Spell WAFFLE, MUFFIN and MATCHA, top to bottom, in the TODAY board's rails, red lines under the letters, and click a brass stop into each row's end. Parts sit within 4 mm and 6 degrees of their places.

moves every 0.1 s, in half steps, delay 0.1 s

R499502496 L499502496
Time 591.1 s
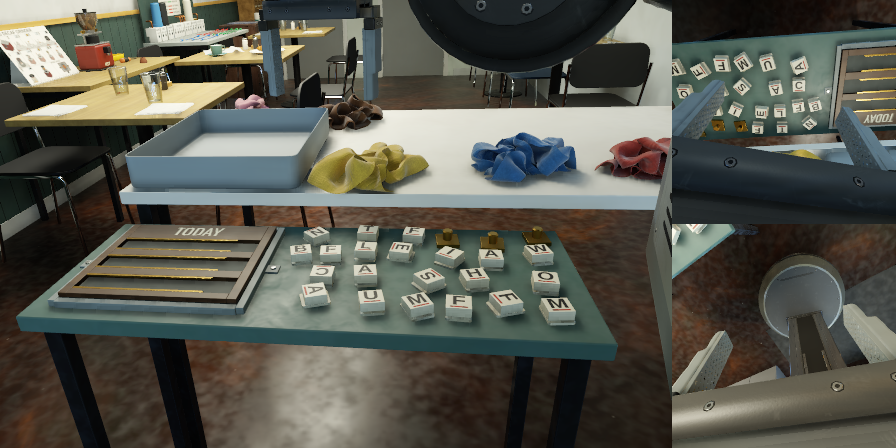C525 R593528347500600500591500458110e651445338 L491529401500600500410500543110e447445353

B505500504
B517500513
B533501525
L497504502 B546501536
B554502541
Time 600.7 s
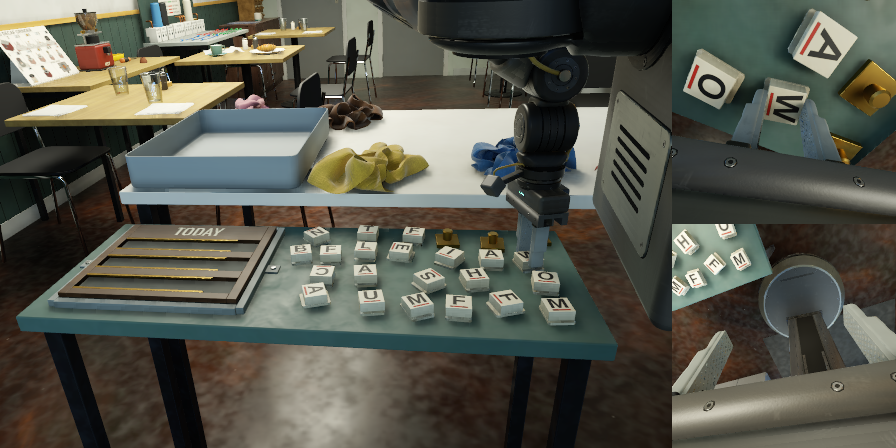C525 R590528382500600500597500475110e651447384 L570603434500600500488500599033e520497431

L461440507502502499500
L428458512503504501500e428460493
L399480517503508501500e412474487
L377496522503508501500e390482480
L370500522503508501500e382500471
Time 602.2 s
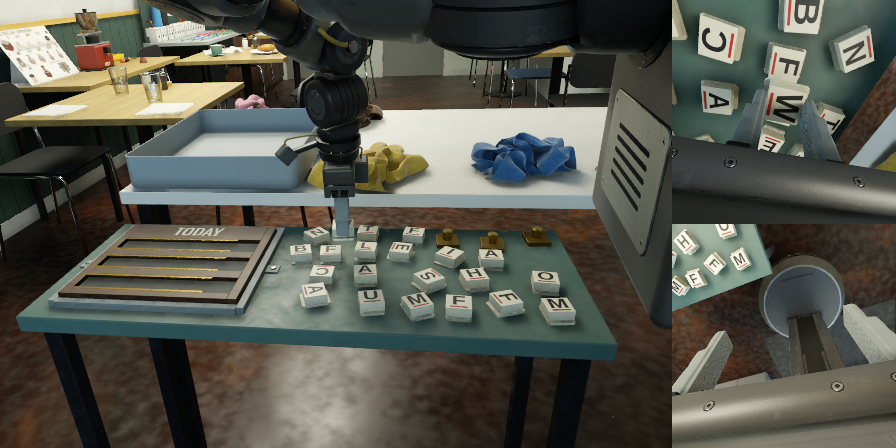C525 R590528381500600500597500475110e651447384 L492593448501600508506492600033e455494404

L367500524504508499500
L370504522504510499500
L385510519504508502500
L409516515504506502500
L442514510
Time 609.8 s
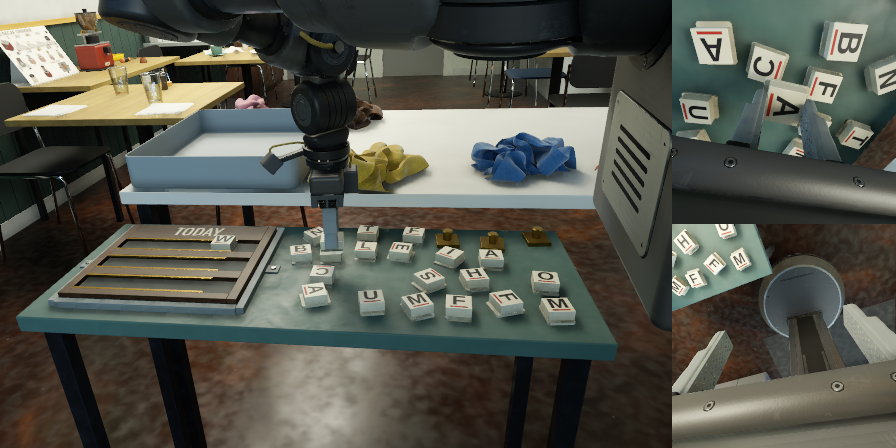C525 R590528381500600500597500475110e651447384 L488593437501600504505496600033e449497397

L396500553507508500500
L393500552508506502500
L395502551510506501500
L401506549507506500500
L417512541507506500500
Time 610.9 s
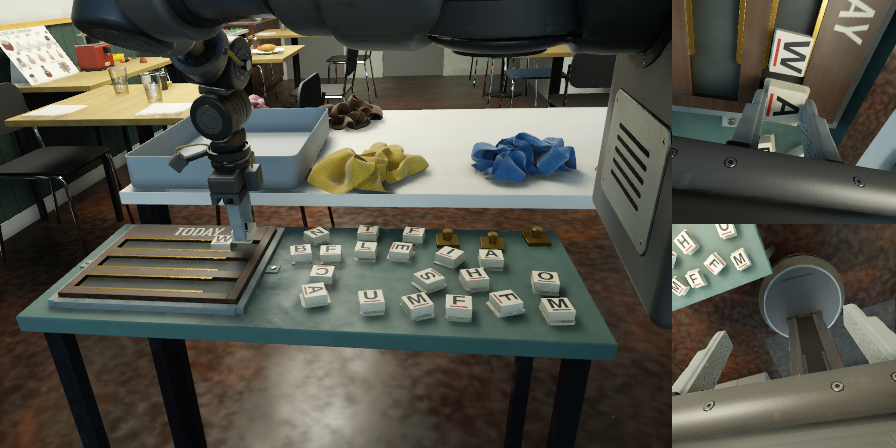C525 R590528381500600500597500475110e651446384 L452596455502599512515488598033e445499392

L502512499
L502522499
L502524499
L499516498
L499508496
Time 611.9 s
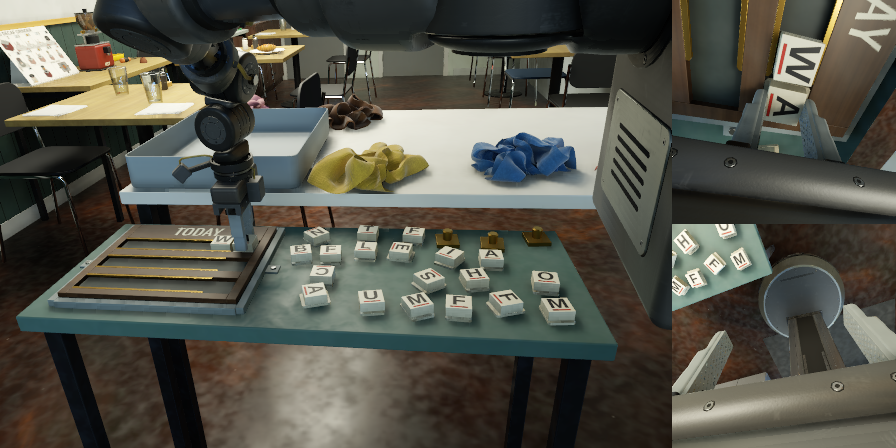C525 R590528381500600500597500475110e651446384 L451602454501600505514495599033e449500397

L480502506494500502500
L460500508
L448500508
L452500508
L470500506
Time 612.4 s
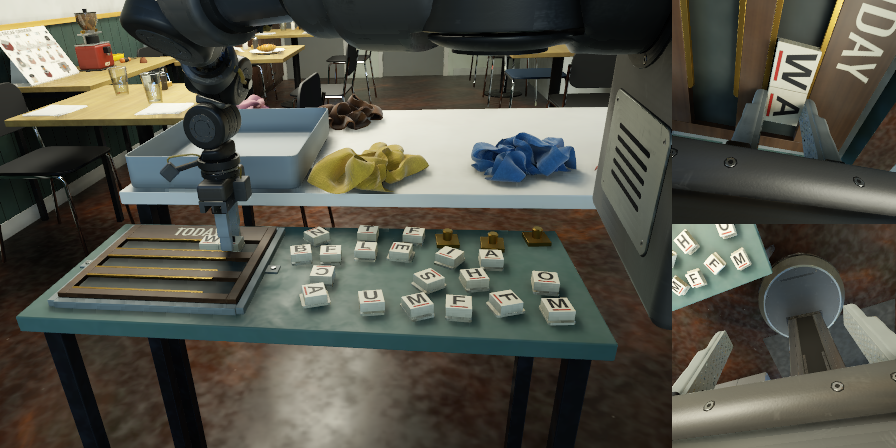C525 R590528381500600500597500475110e650446384 L444602455500600500515500599033e454502402

hold
hold
hold
L500500500500500500511
hold
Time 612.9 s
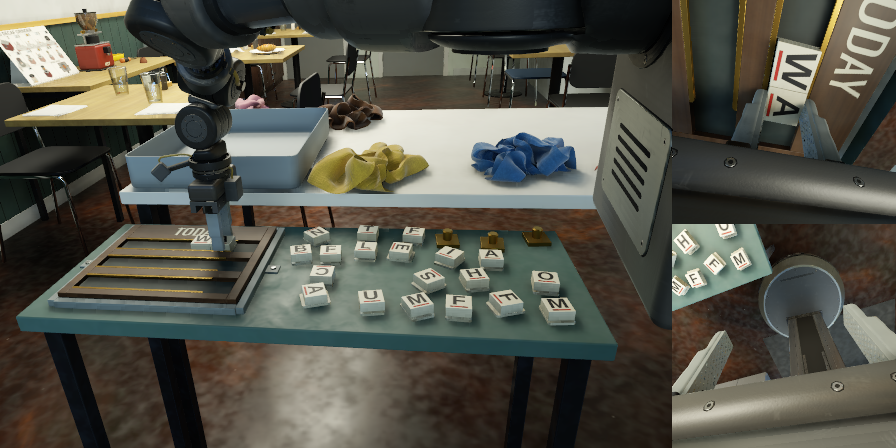C525 R590528381500600500597500475110e651447384 L441602456500600500515500599033e455503403

hold
hold
L502486499
L504464499
L518456498
L538468492500498500500
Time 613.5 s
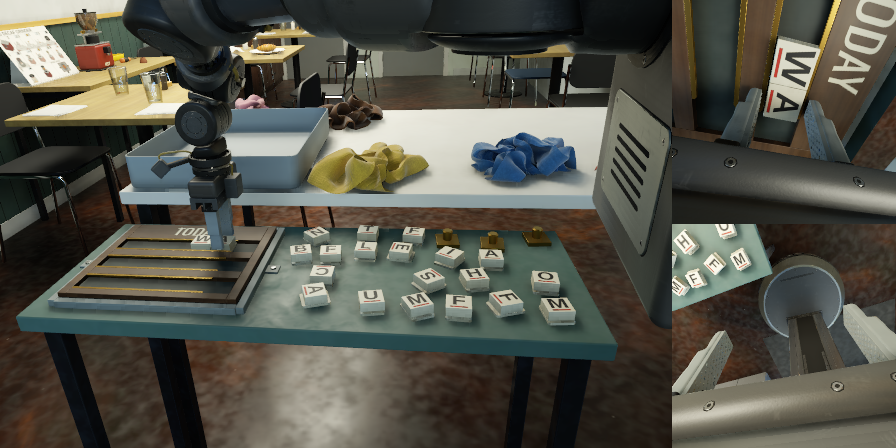C525 R590528382500600500597500475110e651446384 L442598456500600500515500599044e453500401

L566486487500496500500
L593496484500494500500
L614500479500492500500
L623500478500492500500
L624502477499492498500
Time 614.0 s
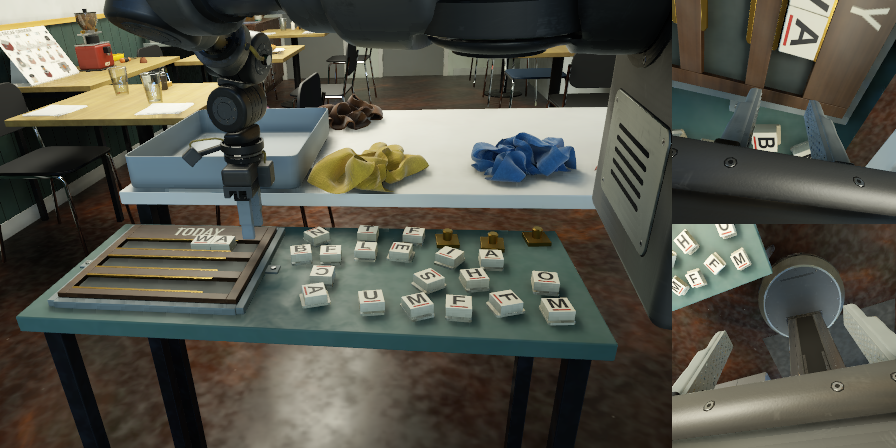C525 R590528382500600500597500475110e651447384 L459596453500600501511500599044e451498399

L623506478499492498500
L609514480499492498500
L584522485
L554522491
L526512495500498500500
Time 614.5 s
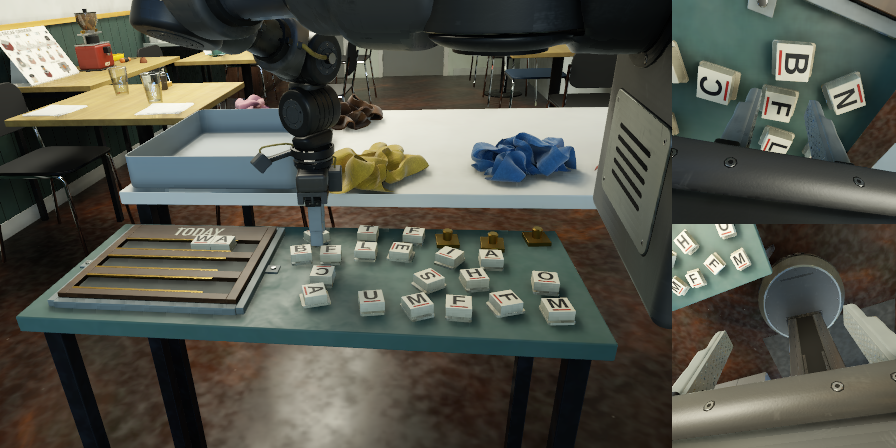C525 R590528382500600500597500475110e651447384 L486598448500600500504500600044e455500404

hold
hold
hold
L500500500
L500504500
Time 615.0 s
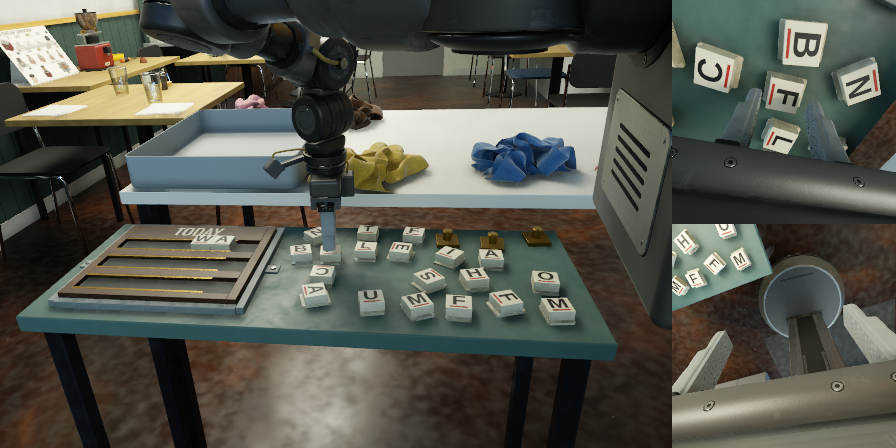C525 R590528381500600500597500475110e651446384 L489600447500600500503500600044e457501405

L500520500
L500536500
L500532500
L501516502500502500460
L502504499500502500460
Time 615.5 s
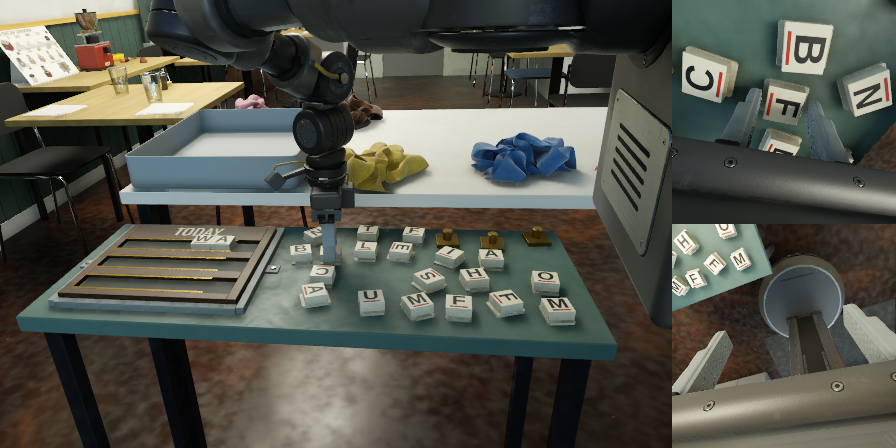C525 R590528382500600500597500475110e651447384 L489605448500600500504500600044e458504406

L502500499500500500461
hold
L500494500
L497470499
L491444501
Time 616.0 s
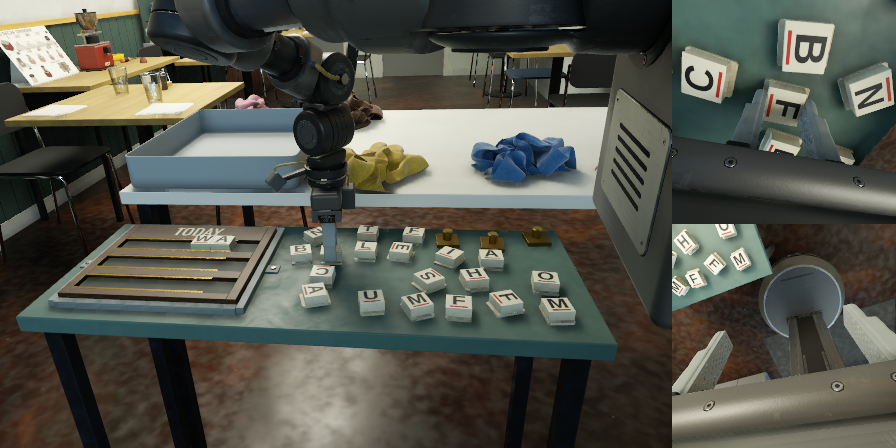C525 R590528382500600500597500475110e651447384 L489605447500600500504500600033e458504406

L472436504502502499500e476462478
L446446509504504499500
L416470515507508500500
L391490520510508501500
L376504523512510499500
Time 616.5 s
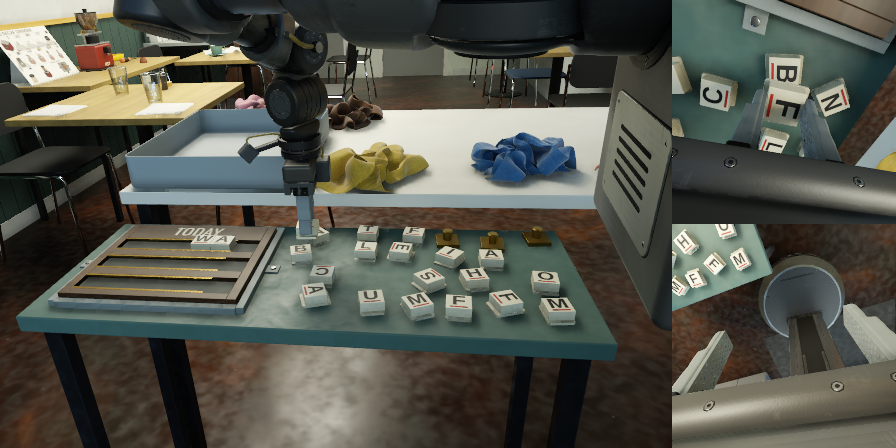C525 R590528381500600500597500475110e651447384 L477593450500600504508496600033e452498400

L377508524513510498500
L398512520512508499500
L425514514507506500500
L460512508
hold
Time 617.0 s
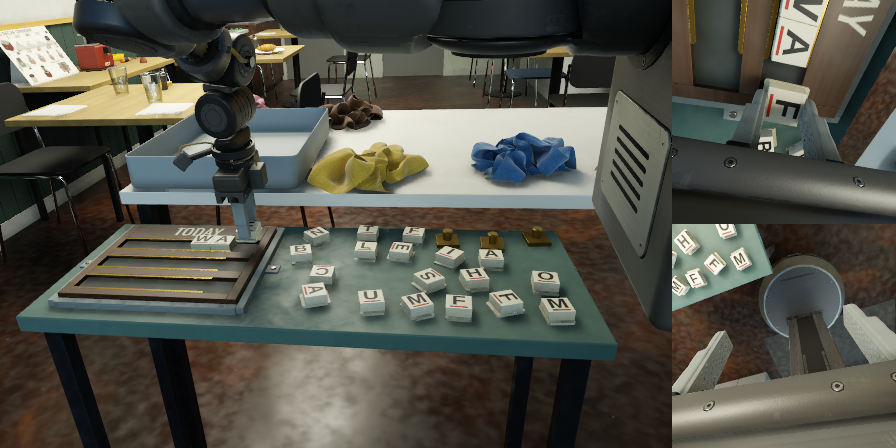C525 R590528381500600500597500475110e651447384 L452596454502599511514488598033e445500392

hold
L502498499
hold
hold
L500512500
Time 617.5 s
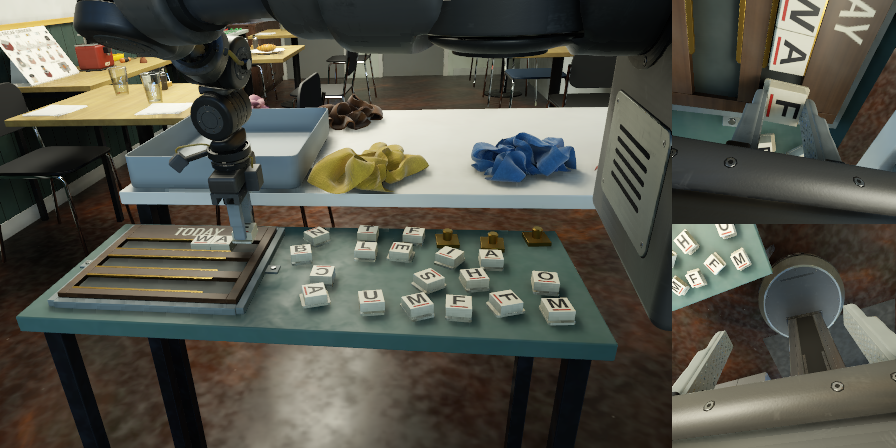C525 R590528381500600500597500475110e651447384 L452596455502599512514488598033e445500392

L499522498
L499524498
L501514497
L499508496
L500506493498500501500
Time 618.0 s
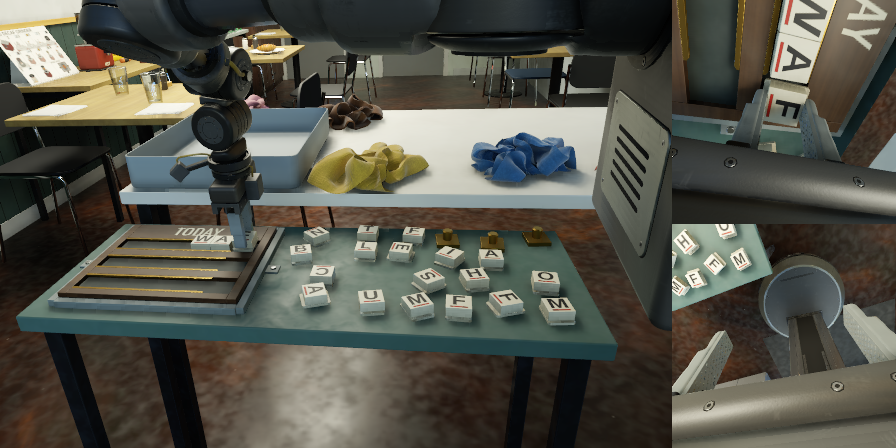C525 R590528382500600500597500475110e651447384 L451600454502599512514488598033e446502392

L499508496491500501500
L502510499482500502500
L498510501482500502500e537502548
L495506503488500503500
L477502506494500502500
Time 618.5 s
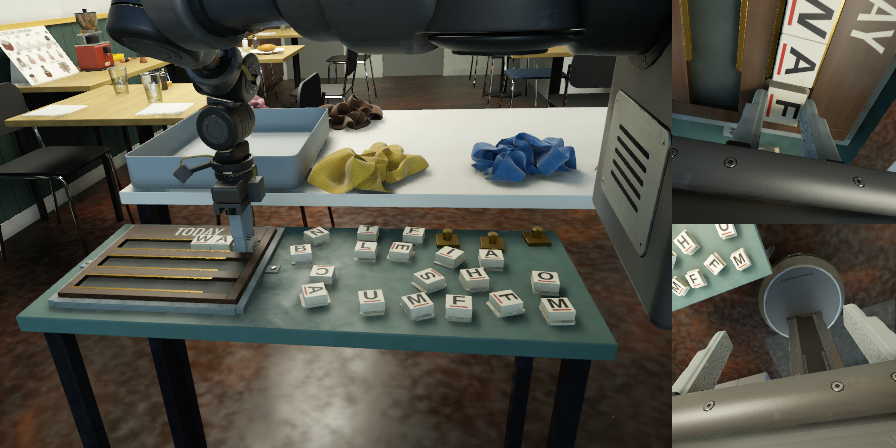C525 R590528382500600500597500475110e651447384 L451602454500600501514499599033e452502400

L461500507
L450500507
L452500508
L470500506501500502500
hold
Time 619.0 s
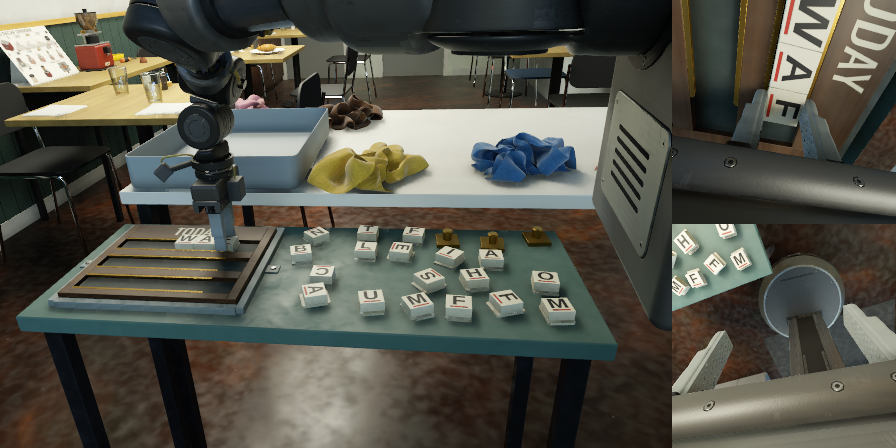C525 R590528381500600500597500475110e651447384 L442602456500600500514500599033e454504402

hold
hold
L500500500500500500511
hold
hold
hold
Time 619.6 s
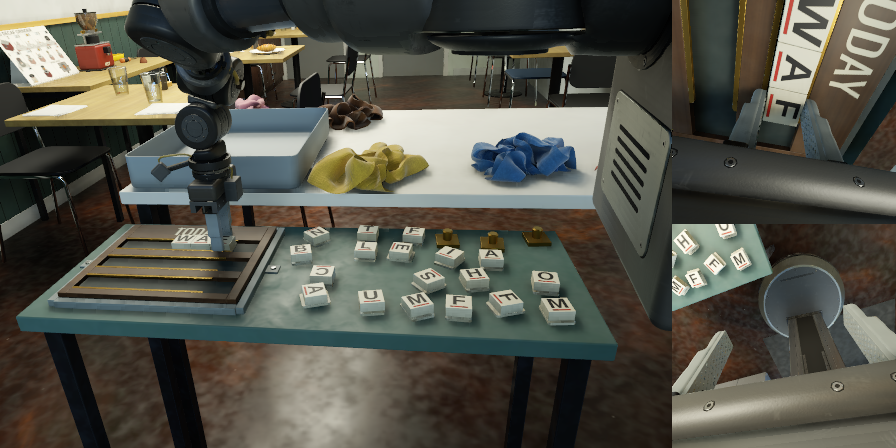C525 R590528381500600500597500475110e651447384 L441602456500600500515500599043e454504402

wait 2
L502486499
L504464499
L517456501
L539468501500502500500
L568486505500504500500
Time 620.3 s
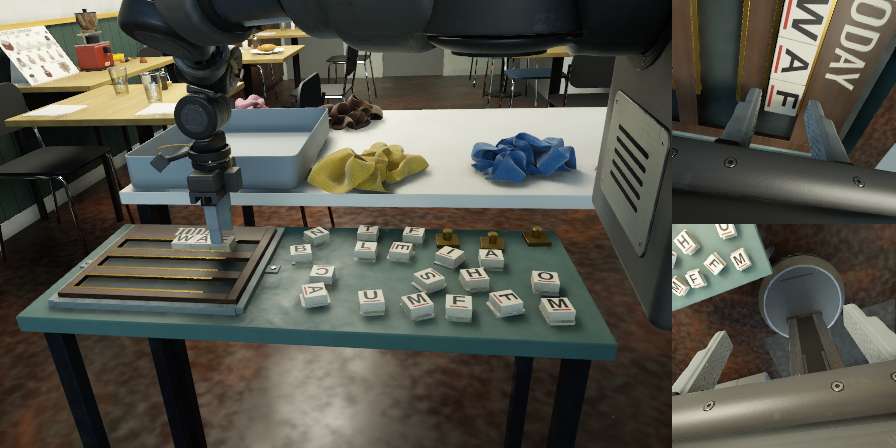C525 R590528382500600500597500475110e651447384 L442597456500600500514500599044e453501401

L597496508500506500500
L616500509499508498500e519490521
L625500508499508498500
L628500508500508500500
L628500508500508500500
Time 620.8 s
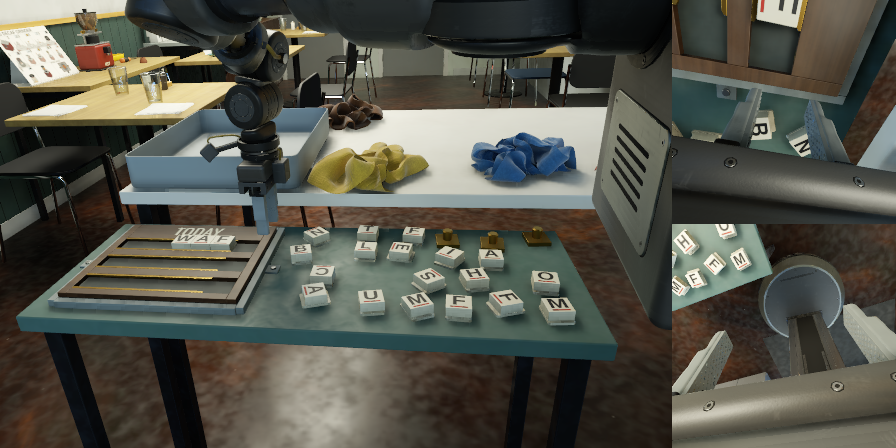C525 R590528382500600500597500475110e651446384 L465596458500600500519500598044e455498404

L628500508500508500500
L628500508499508498500
L628500508499508498500
L628498508500508500500e569498545
L626500509500508500500
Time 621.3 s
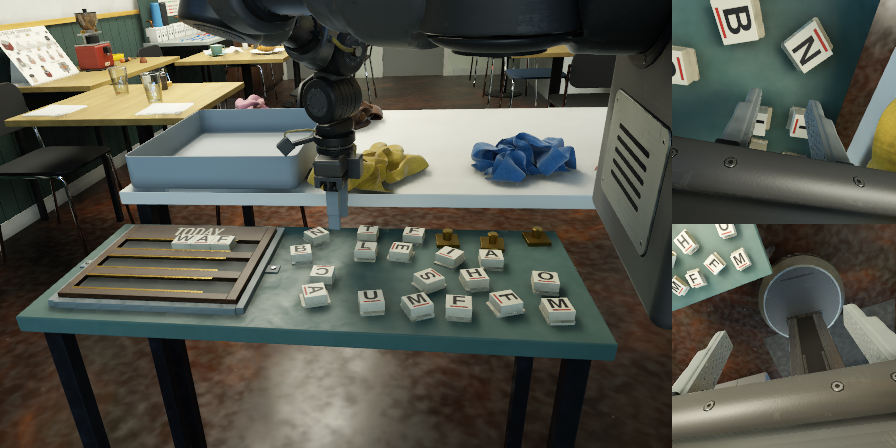C525 R590528381500600500597500475110e650447384 L496596460500600500526500597044e467500414

L624506509500508500500
L610514506500506500500
L588522506500506500500
L555520504
L526512502
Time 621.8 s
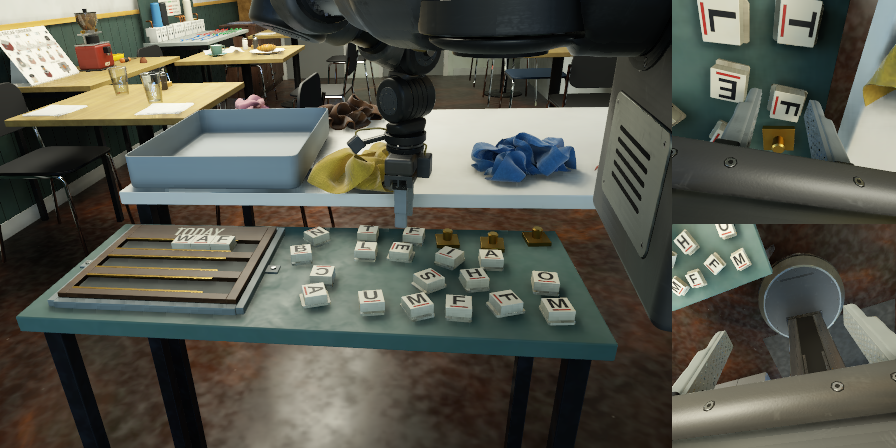C525 R590528382500600500597500475110e651447384 L526599462499600500532500595044e488503425

hold
hold
hold
L497520499500498500500
L497536499500496500500
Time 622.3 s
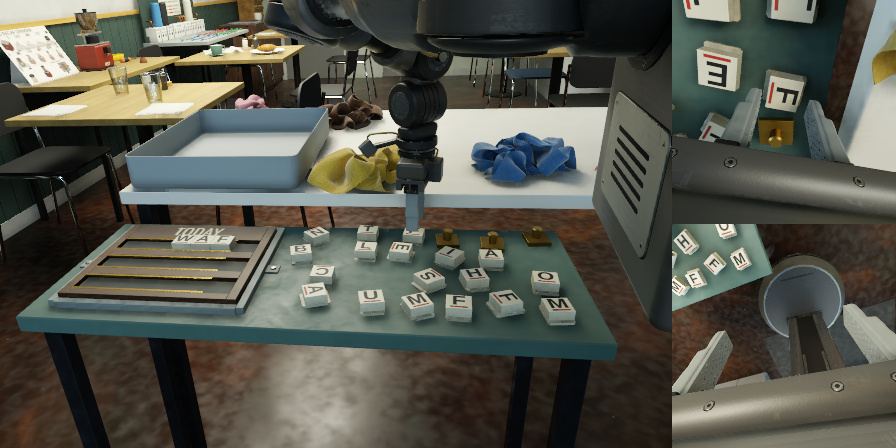C525 R590528381500600500597500475110e651447384 L528600462500600500532500595044e489503425

L497534499
L500516500502498499460
L499504498500500500460
L499500498500500500460
hold
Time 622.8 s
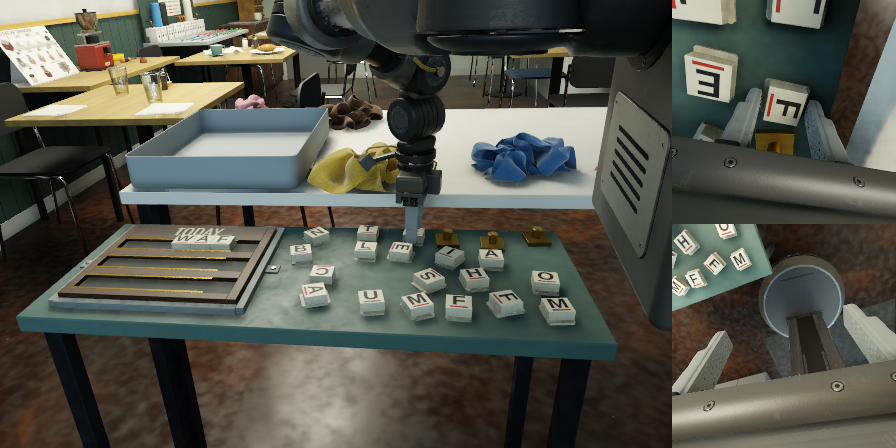C525 R590528381500600500597500475110e651447384 L527605462500600500530500595037e489507425

L500500500500500500490
L500500500500500500490
L500494500500500500490
L497470499
L492444498
L473436496502498499500e464456490
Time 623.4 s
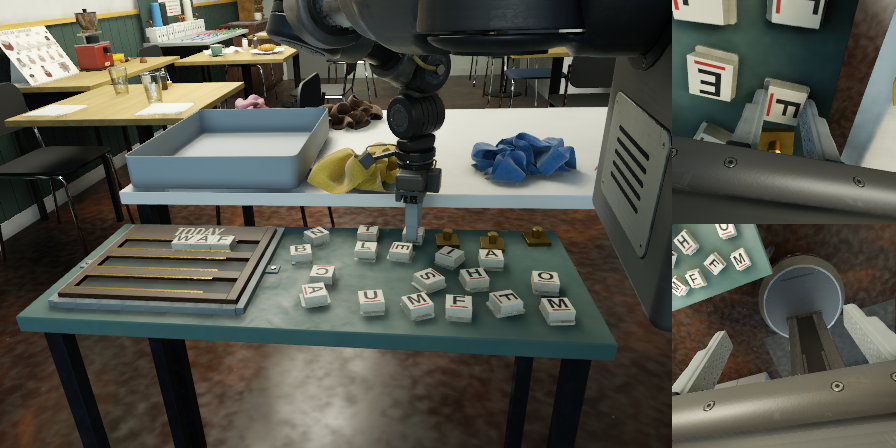C525 R590528382500600500597500475110e651447384 L527602462500600500530500595033e487504424

L448446494502496499500
L415470492503494498500
L390488490504494499500
L374500488504494499500
L371500487506492498500
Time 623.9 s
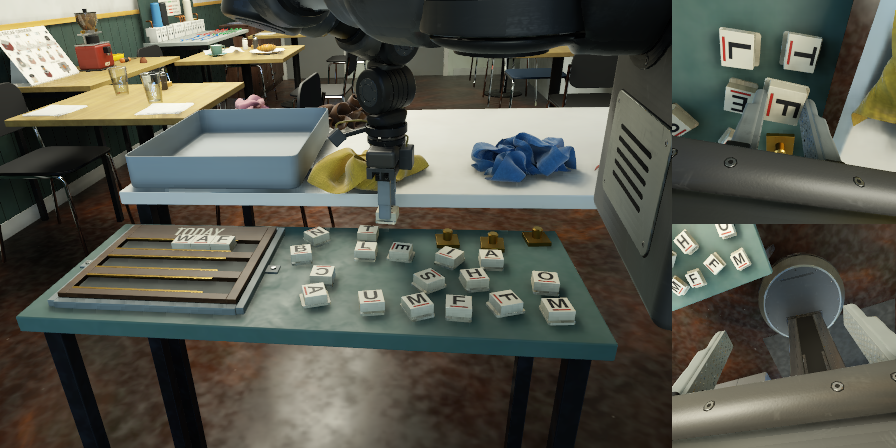C525 R590528381500600500597500475110e651447384 L512593460501600503527497596033e474499418

L370500486506492498500
L372500485506492498500e425492437
L371500487506492498500
L371500487507490500500
L371502487506490501500
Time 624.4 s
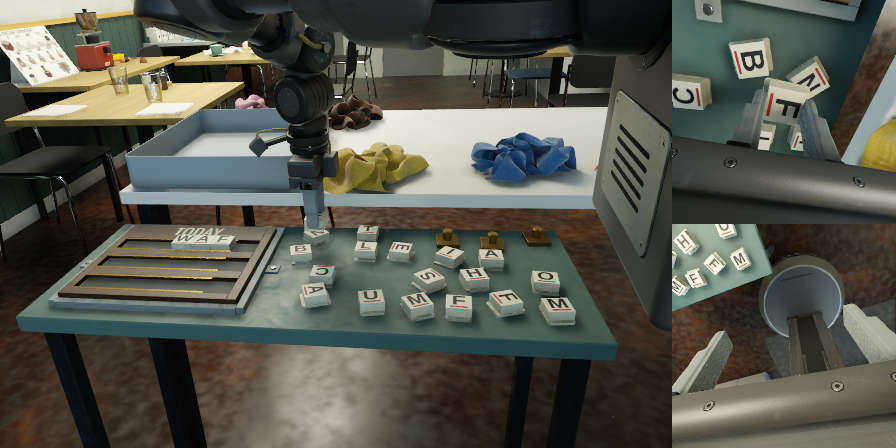C525 R590528381500600500597500475110e651447384 L480593457502600508521492597033e454498403

L379506487506492501500
L400512490504494499500
L425516492504496499500
L460512498
hold
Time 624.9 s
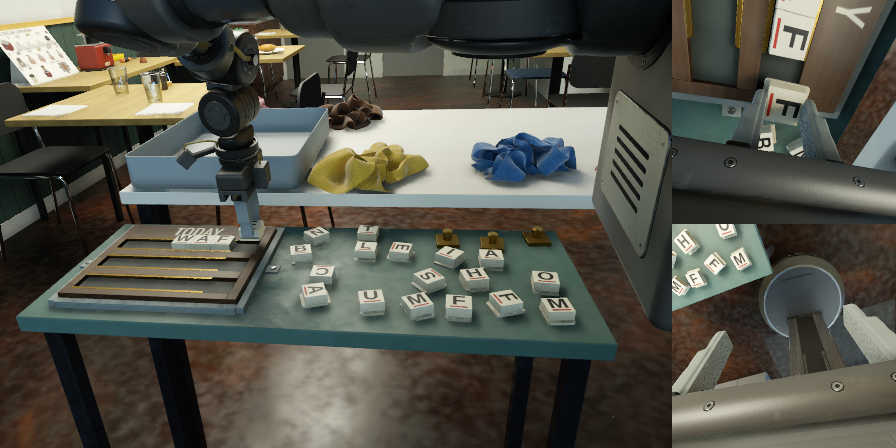C525 R590528381500600500597500475110e651447384 L452596454502599512515488598033e445500391

hold
L502498499
hold
hold
L500512500
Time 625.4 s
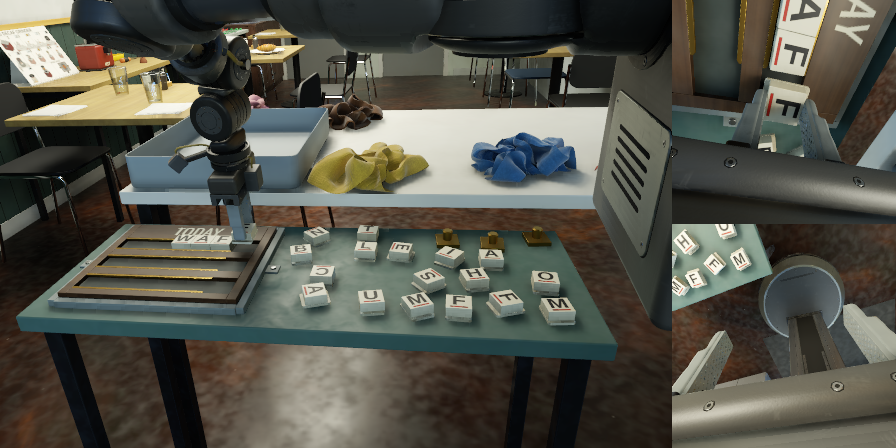C525 R590528381500600500597500475110e651447384 L452596454502599512515488598033e445500391

L500522500
L500524500
L501516497
L499508496
L500504493497500499500
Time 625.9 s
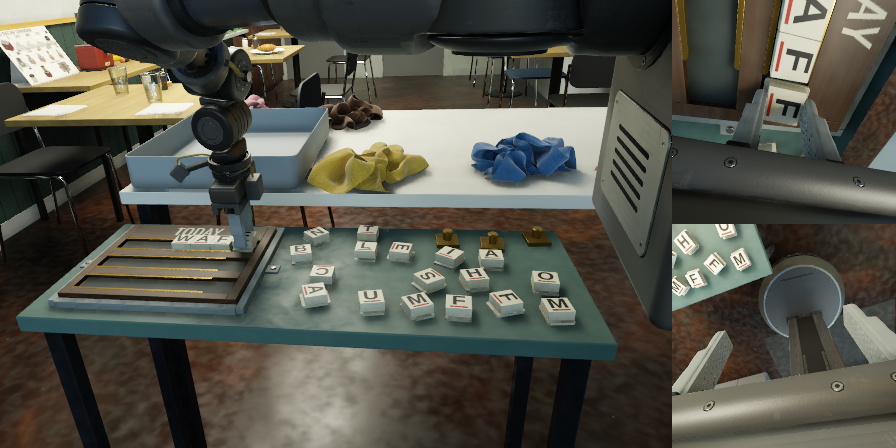C525 R590528382500600500597500475110e651447384 L452600454502599512515488598033e445501392

L499506496489500502500
L502510499482500502500
L501512502481500503500
L495508503487500502500
L477502506494500502500
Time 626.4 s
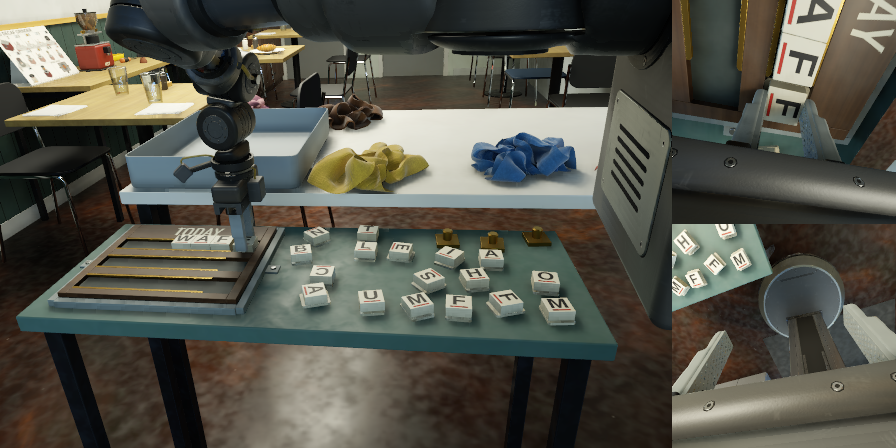C525 R590528382500600500597500475110e651447384 L452602454501600501515498599033e450503398

L460502508
L450502507
L452500508
L469500504
hold
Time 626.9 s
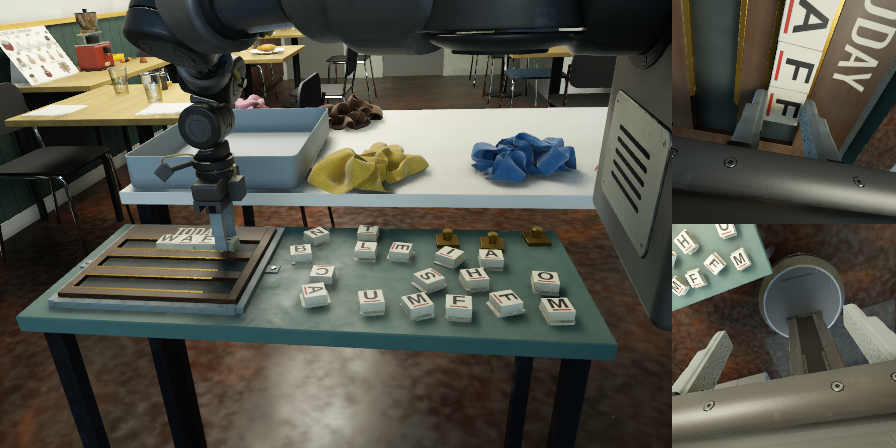C525 R590528381500600500597500475110e651447384 L442602456501600500514500599033e454504402

hold
hold
hold
L500500500500500500511
hold
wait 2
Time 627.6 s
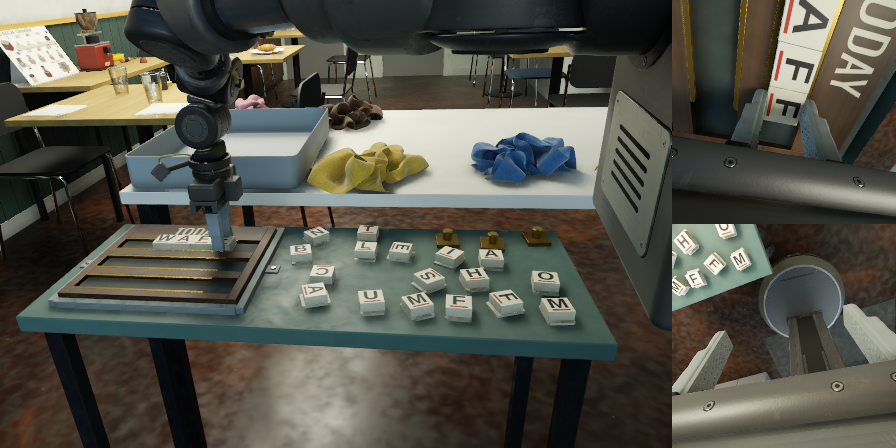C525 R590528381500600500597500475110e651447384 L441602456500600500514500599040e454504402

L503488501
L504466499e492472496
L518456498e488466489
L538468496
L569486492500502500500
